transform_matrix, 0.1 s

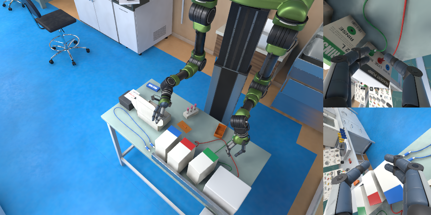R 597 -221 1153, 78 0 -63, -50 -61 -62, 30, tips 0 -24 145, 12 24 147, -12 23 147. L 482 247 999, 44 -7 -90, -44 85 -28, 30, tips 0 24 146, 12 -23 146, -12 -23 147. Base. Camera 1249 206 2206, -55 -33 -77, -51 86 0
right matrix: 0.381 -0.500 0.778 0.597 -0.796 -0.605 0.001 -0.221 0.470 -0.619 -0.629 1.153; gripper: 0.030; thumb: 0.000 -0.024 0.145; index: 0.012 0.024 0.147; middle: -0.012 0.023 0.147
left matrix: -0.784 -0.437 0.441 0.482 -0.515 0.855 -0.068 0.247 -0.347 -0.280 -0.895 0.999; gripper: 0.030; thumb: 0.000 0.024 0.146; index: 0.012 -0.023 0.146; middle: -0.012 -0.023 0.147
base: 0.000 0.000 0.000

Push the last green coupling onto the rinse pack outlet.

right index: 0.012 0.024 0.146
left matrix: -0.652 -0.555 0.517 0.463 -0.673 0.737 -0.058 0.243 -0.349 -0.386 -0.854 0.996; index: 0.012 -0.024 0.147
